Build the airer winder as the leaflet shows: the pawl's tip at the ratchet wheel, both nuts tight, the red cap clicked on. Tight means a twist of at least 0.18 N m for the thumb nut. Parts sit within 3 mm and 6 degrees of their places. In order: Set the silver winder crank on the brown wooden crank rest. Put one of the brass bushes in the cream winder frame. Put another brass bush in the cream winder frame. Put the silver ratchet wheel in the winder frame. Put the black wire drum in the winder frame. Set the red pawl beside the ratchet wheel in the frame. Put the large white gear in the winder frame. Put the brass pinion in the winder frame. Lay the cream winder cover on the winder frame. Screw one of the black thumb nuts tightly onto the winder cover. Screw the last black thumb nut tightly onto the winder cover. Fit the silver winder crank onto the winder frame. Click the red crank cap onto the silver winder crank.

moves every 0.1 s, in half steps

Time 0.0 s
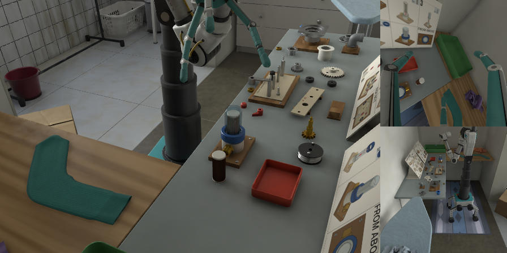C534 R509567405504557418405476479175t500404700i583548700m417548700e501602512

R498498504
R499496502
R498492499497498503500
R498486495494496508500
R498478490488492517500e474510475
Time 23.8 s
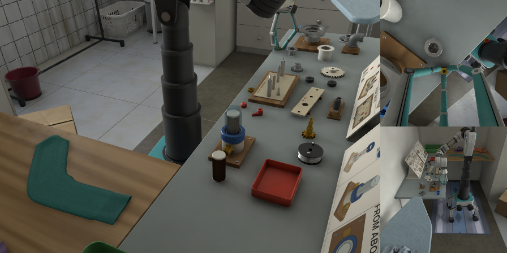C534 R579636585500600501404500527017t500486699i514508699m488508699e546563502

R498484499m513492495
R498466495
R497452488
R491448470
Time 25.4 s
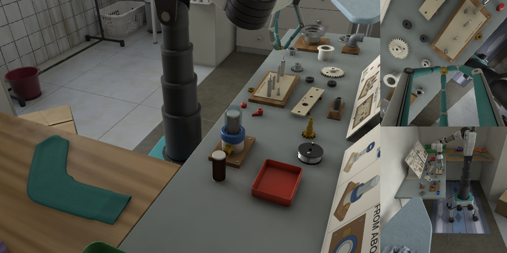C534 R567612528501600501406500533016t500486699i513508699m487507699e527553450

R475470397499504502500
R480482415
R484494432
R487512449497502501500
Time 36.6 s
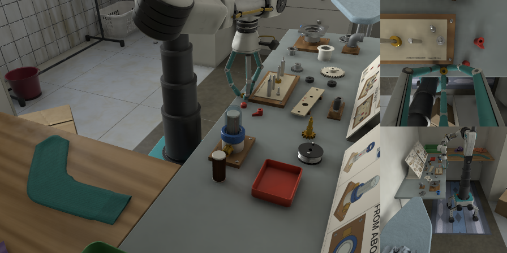C534 R533636493500600500416500445021t500483700i515508699m486509699e482546423

Rt500505500i496498500m504497500
Rt500501500i499499500m501499500
R499502502t500504498i493496497m506496497
Rt500508496i488493495m512493495
R499500502t500511496i486492494m514492494
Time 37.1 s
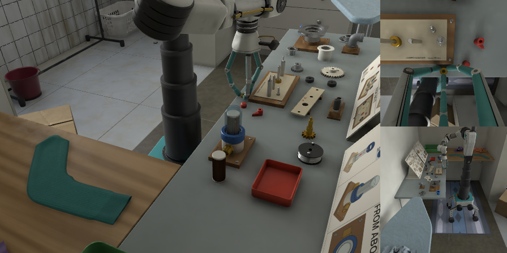C534 R533636493500600500416500445017t500485699i513507699m487508699e482546423

R499492502
R499482502
R503468503500496500500
R507454505500492500500e504474491
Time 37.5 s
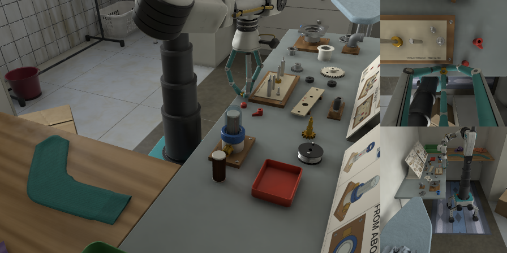C534 R533634493500600500417500445016t500486699i513507699m487508699e483546422

R519438506500478500500
R532428507500464500500
R550420511500444500500
R566418513500428500500
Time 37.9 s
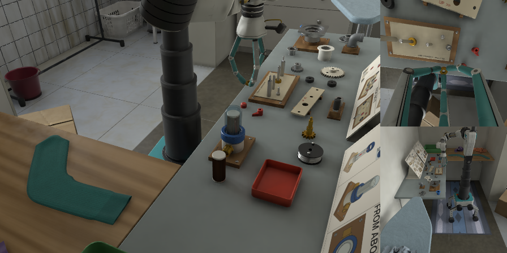C534 R538623493500600500427500431016t500486699i513507699m487508699e487541422

R572420514500420500500
R572426516500422500500
R562438514500430500500
R554454512500440500500
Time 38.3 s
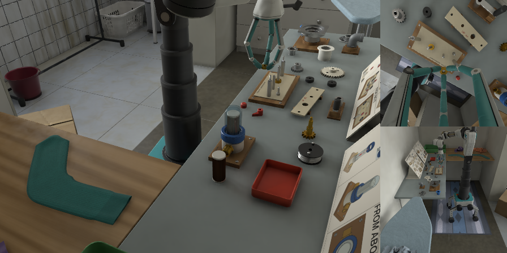C534 R550612495500600500463500407016t500486699i513507699m487508699e498536424

R542478509500452500500
R532500507500464500500
R519522506500476500500
R511536505500486500500
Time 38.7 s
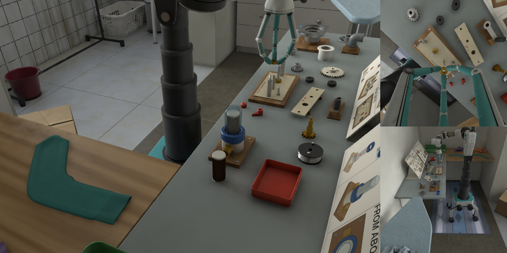C534 R556610496500600500485500401016t500486699i513507699m487508699e503535425

R503538503
R499532502
hold
hold
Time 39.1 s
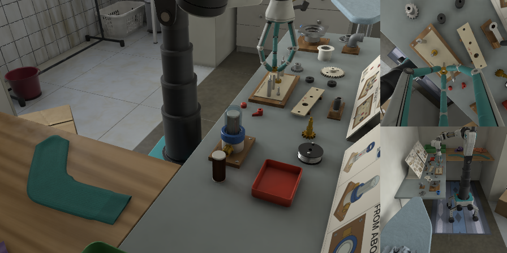C534 R556616496500600500488500401016t500486699i513507699m487508699e502538426

hold
hold
R501508503
R501516503
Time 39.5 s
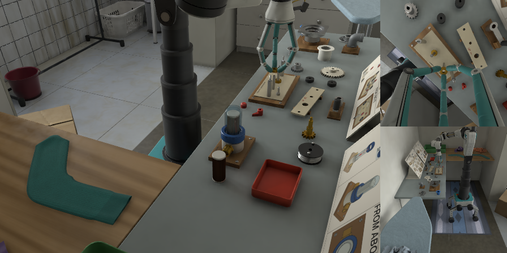C534 R556617496500600500488500401016t500486699i513507699m487508699e502538426

R501520503
R499520502
R499518502
R499522502
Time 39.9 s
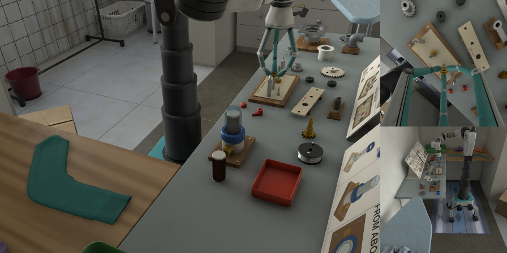C534 R556620496500600500488500401016t500486699i513507699m487508699e502539427

R499532502
R499542502
R498546504
R498546504
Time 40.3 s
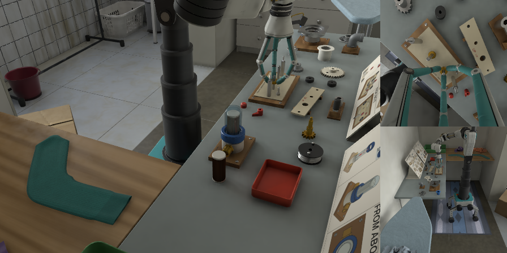C534 R556627496500600500488500401016t500486699i513507699m487508699e502542427

R499536502e496508500
R499528502
hold
hold
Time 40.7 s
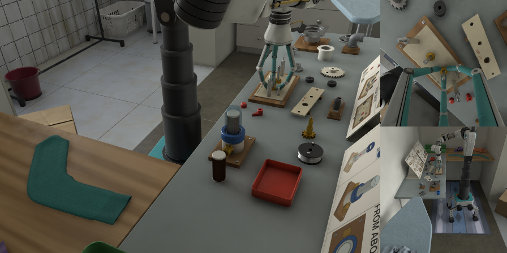C534 R556632496500600500488500401016t500486699i513507699m487508699e502544428

hold
hold
Rt500505499i493496498m507496498
Rt500501500i500500501m500500501
R499496502t500499500i501501500m499501500
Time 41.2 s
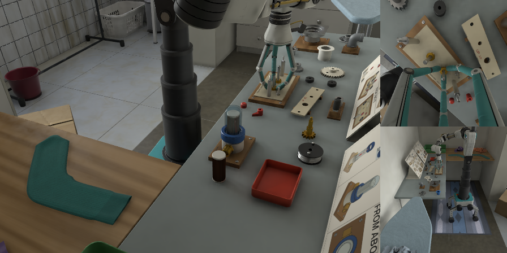C534 R556632496500600500488500401018t500485699i513507699m487508699e502544428

R499494502t500499500i501501500m499501500
R499482502t500498499i502501499m498501499
R498468504t500497500i502501500m498501500
R498446504t500494500i505503500m495503500
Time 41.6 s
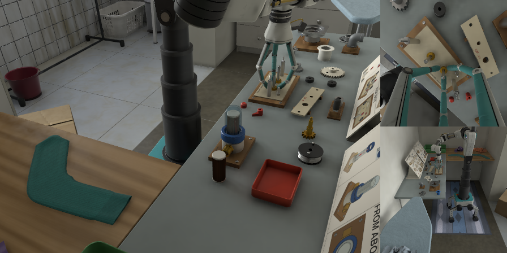C534 R556630496500600500488500401023t500483699i515509699m484509699e502543428

R498430504t500494501
R501416507i504502500m496502500
R504412511
R513422525t500499500
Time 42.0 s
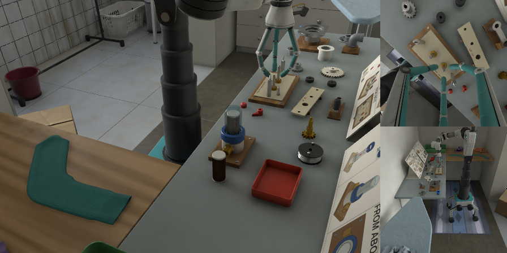C534 R557618496500600500488500401034t500477700i520512699m480512699e503538426

R524440541
R541462561
R555480580
R568492599
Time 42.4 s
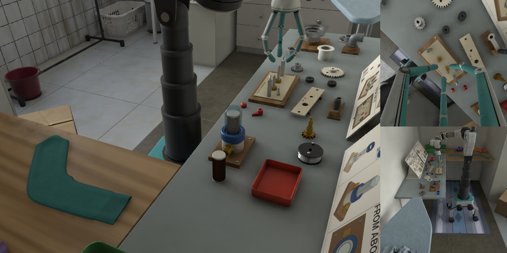C534 R562610504500600500488500401035t500476699i520512699m479512699e513537431

R577496614
R581498620
R579498619
R569502606
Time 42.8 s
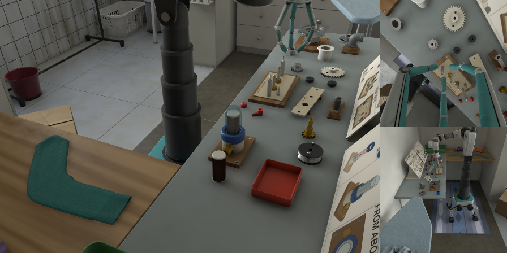C534 R575610522499600500488500401035t500476699i520512699m479512699e531539446

R559508591
R544524569
R532542551
R518558529
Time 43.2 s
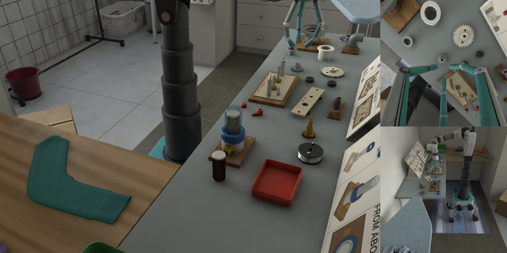C534 R584613535499600500488500401035t500476699i520512699m479512699e540541458

R508564517
R501556507
R500542504
R499526502
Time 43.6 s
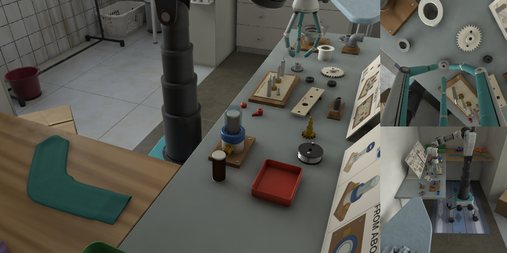C534 R585623536500600500488500401035t500476699i520512699m479512699e540546460

R499512502
hold
hold
hold
R498510504
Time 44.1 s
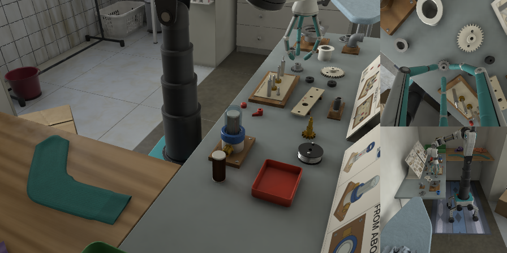C534 R585625536500600500488500401035t500476699i520512699m479512699e540546460

R498524504
R498536504
R498538504
R499534502
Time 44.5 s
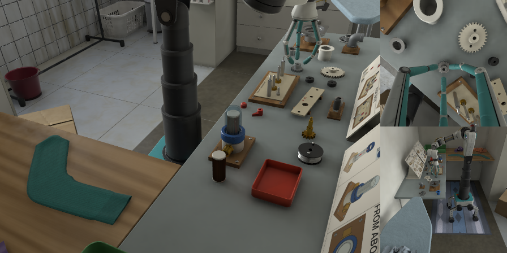C534 R585629537500600500488500401035t500476699i520512699m479512699e539549461

R499526502
R499516502
hold
hold
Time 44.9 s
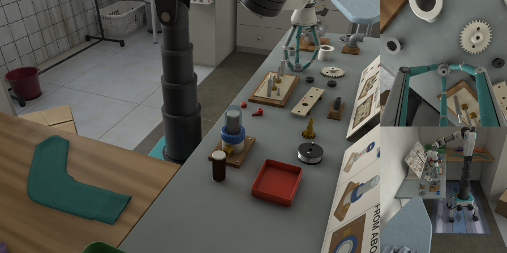C534 R585633537500600500488500401035t500476699i520512699m479512699e539550462

hold
hold
Rt500505500i496498500m503498500
hold
Rt500505500m503498500
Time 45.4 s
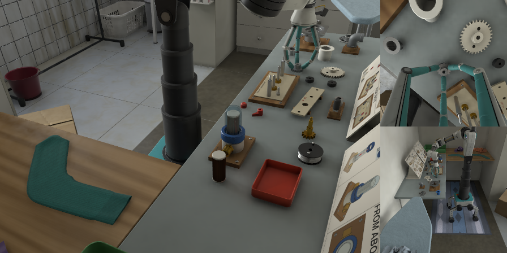C534 R585633537500600500488500401027t500481699i517510699m482510699e539550462

Rt500505500i496498500m503498500
Rt500505500m503498500
Rt500505500i497498500m503498500
Rt500505500i501500500m503498500
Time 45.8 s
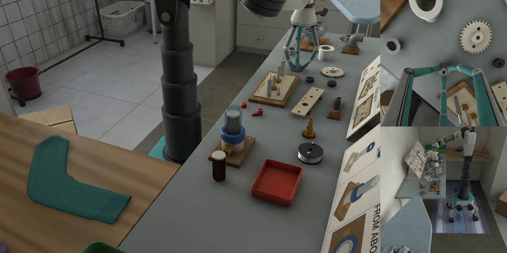C534 R585633537500600500488500401020t500486700i515509699m485509699e539550462

Rt500499500i501500500m504498500
Rt500503499i497498499m502499499
Rt500507497i490494497m508495497
Rt500511496i486492495m511494495
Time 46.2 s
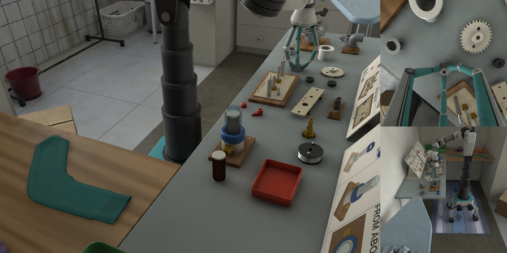C534 R585633537500600500488500401017t500487699i515508699m486508699e539550461

Rm512493496
R499494502
R499486502i486493495m512494496
R499474502
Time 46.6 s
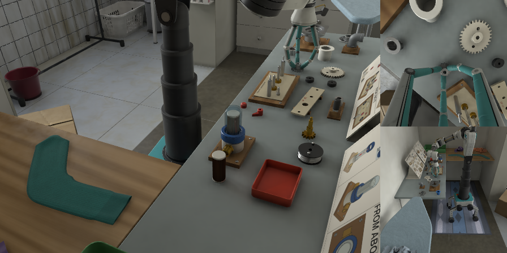C534 R585632536500600500488500401016t500488699i515508699m487507699e539550461

R498458504t500509497i486492495m513494495
R498442504
R498424504t500510497i484491494m514493495
R499414502t500511496i482490493m516492494
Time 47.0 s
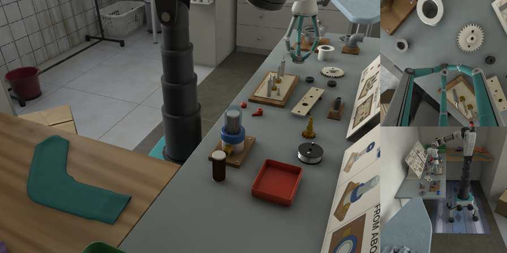C534 R585623537500600500488500401016t500488699i515508699m487507699e540546460

R498410499t500512496m517492494
R493416495i481490493
R485428485500498500500
R476446470500496500500
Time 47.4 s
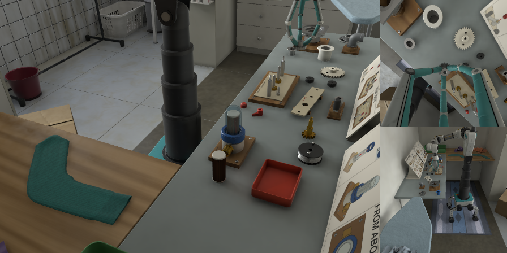C534 R584610535500600500489500401016t500489698i515508699m487507699e541540458

R465464454500494500500
R455480439500492500500
R443490425497490501500
R434496410497488501500
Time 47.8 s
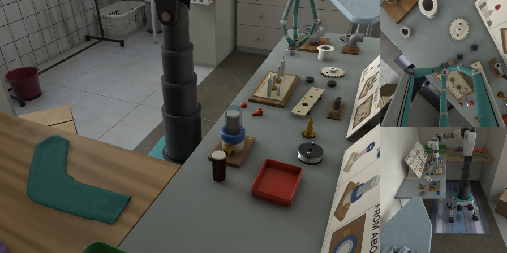C534 R577607525501600500493500400016t500489698i515508699m487507699e534537449

R426498400497488501500
R423498397499488502500
R424498399500488500500
R432500411500488500500
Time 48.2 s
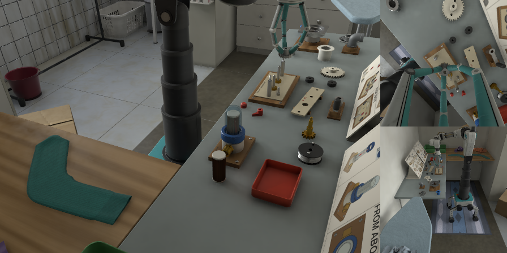C534 R565607508501600500500500400016t500489698i515508699m487507699e519536435

R441504424499490502500m517493493
R453512438499492502500
R465522454499494502500
R478528471
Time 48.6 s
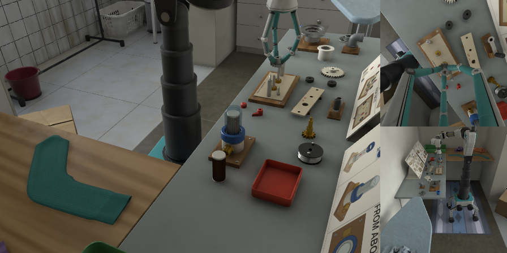C534 R557610498501600500505500400016t500489698i515508699m488508699e506534427

R487528485t500510497i480491493
R493522495
hold
hold
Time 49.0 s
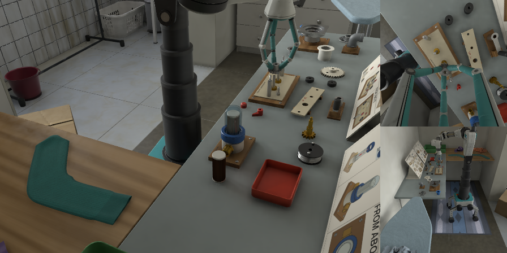C534 R556614496500600500505500400016t500489699i515509699m487508699e503536426

hold
hold
R498508506
R498516506
R498522506
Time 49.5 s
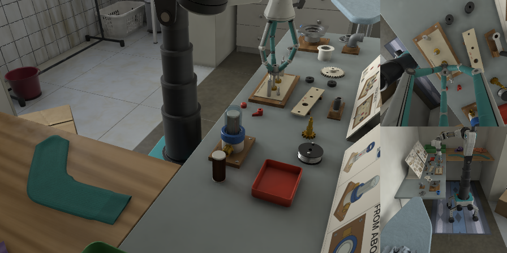C534 R556615496500600500505500400016t500489699i515509699m487508699e503536426

R498520504
R498524504i480491492m517493494
R498530504
R498538504
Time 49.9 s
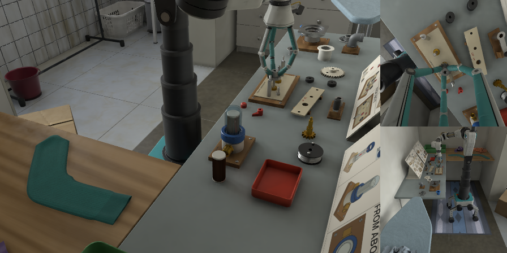C534 R556620497500600500505500400016t500489698i514509699m487508699e503538426

R499544502
R499542502
R499532502
R499518502m518494493
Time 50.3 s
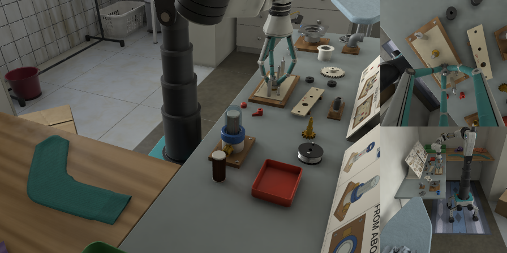C534 R556627497500600500505500400016t500489699i514509699m487508699e502541427

hold
hold
hold
Rt500507498i484493494m514495495
Rt500502499i495498498m505498498
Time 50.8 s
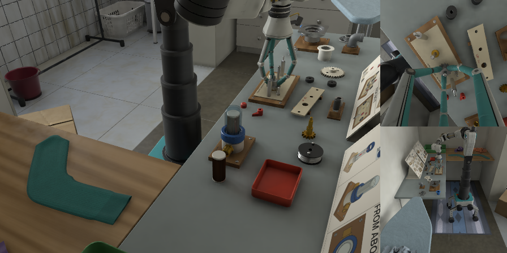C534 R556627497500600500505500400016t500489699i515509699m487508699e502542427

R499496502t500499500i501500500m499500500
R499492502t500499500i501501500m499501500
R498480504t500499500i501501500m499501500
R498466504t500498500i502501500m498501500
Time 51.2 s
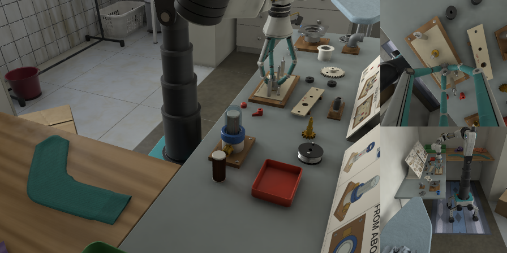C534 R556626497500600500505500400020t500487699i516510699m485509699e502542427

R499444502t500492500i504503500m495503500
R500428500t500487500i509505500m490505500
R500424489t500483500i513507500m487507500
R502434475500502500500t500482500i515508500m485508500
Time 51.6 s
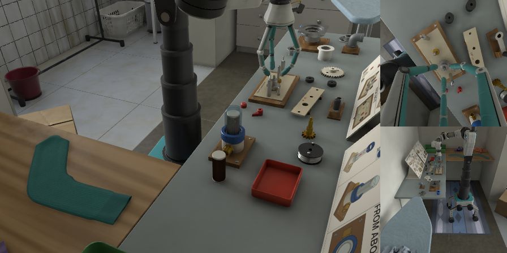C534 R556617496501600500505500400044t500473699i525515700m476514699e502538426

R502456451500504500500t500484501i514508500m486508501
R506476426500506500500i507504500m491505500
R509496399499506502500m496502500
R512506377499508502500t500499500e423476471
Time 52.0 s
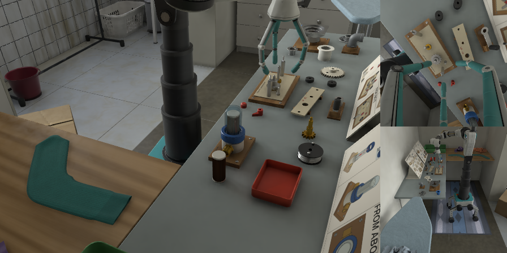C534 R557612486500600500502500400073t500457700i538522700m463522699e495533422

R513514360500508500500e418476473
R515516350500510500500e419478476
R513518344498510499500e426478479
R514516342498510499500
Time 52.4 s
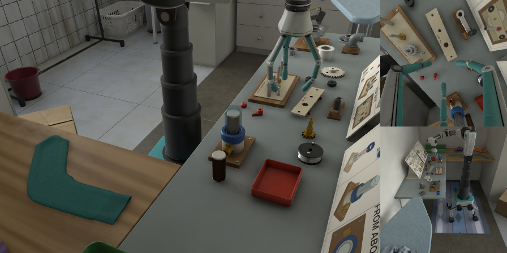C534 R559614462500600501497501400074t500457700i538522700m463522699e483530418

R514516342498510499500
R516516343498510499500
R514516353498510499500
R513516364498508499500
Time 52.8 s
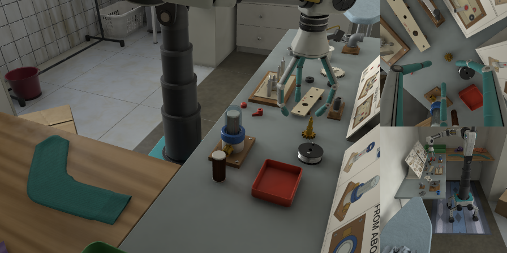C534 R562617436500600500492500400074t500457700i538522700m463522699e476528417

R510516387498508499500
R507516409
R505518439498504499500
R503518462
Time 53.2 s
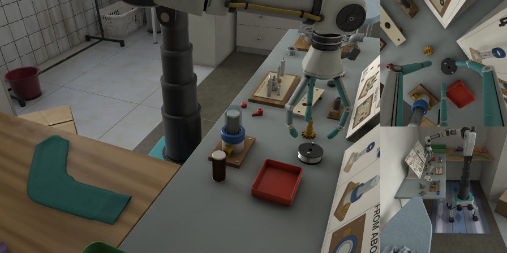C534 R563621419500600500488500401074t500457700i538522700m463522699e476529417

R501514483
hold
hold
hold
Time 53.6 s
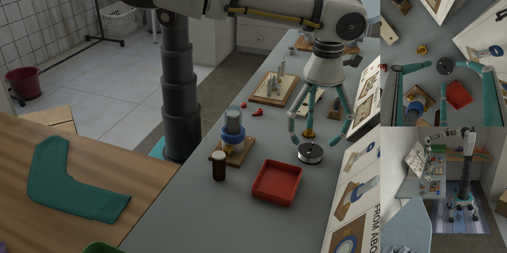C534 R563623417500600500488500401074t500457700i538522700m463522699e476529417

hold
R500508500
R499518497501500498500
R499530497
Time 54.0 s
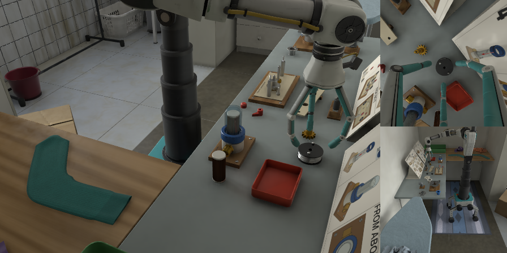C534 R563625416500600500488500401074t500457700i538522700m463522699e476530417

R499534497
R498536499
R500536500
R498532504
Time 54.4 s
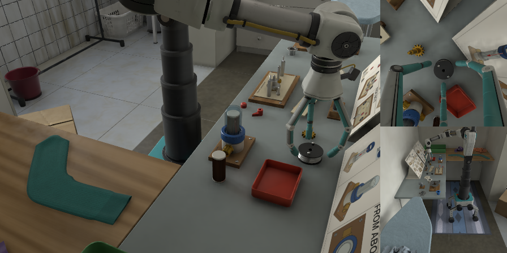C534 R563631416500600500488500401074t500457700i538522700m463522699e477532418

R498524504
R498514504
R499504502
hold
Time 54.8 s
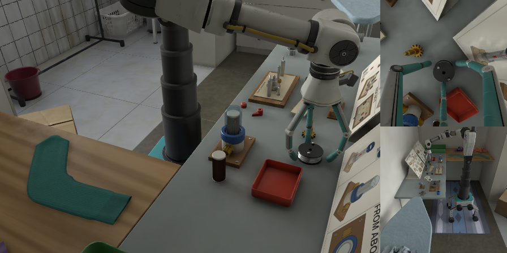C534 R563634416500600500488500401074t500457700i538522700m463522699e478534418

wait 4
R498496504
hold
hold
R498496504t500505500i496497500m504498500
hold
Rt500505500i496497500m504498500
